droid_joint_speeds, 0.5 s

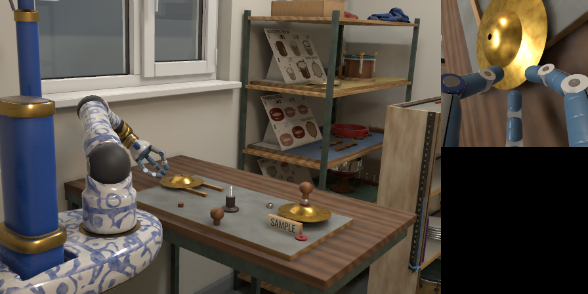R joints -64 69 -33 53 -16 87 -62, 524 293 914, 27 -75 -60, -21 57 -80, 28, tips 0 -22 147, 19 11 147, -19 11 147. Torso joints 524. Base. Camera -712 -1019 1433, 75 62 -23, 65 -76 3

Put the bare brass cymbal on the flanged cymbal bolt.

[-0.10, 0.32, -0.09, -0.23, -0.20, 0.17, 0.05, 0.80, 0.000, 0.000, 0.000, 0.000, 0.000, 0.000, 0.000, 0.000, 0.000, 0.000, 0.000, 0.000, 0.000]
